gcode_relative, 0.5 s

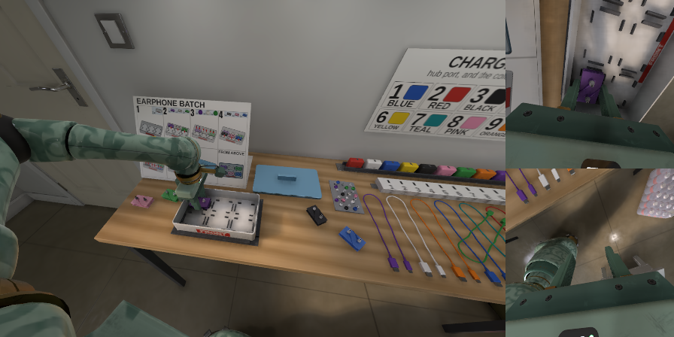R 305 -439 931, 1 0 -100, 0 -100 0, 56. L 441 303 786, 0 1 -100, -98 -21 0, 35. Base. Camera 195 28 1259, 67 24 -70, 34 -94 0

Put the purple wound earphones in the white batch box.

T2 G91 G1 X-0.3 Y-0.4 Z0.0 A0.0 B0.0 C0.0 S50.0
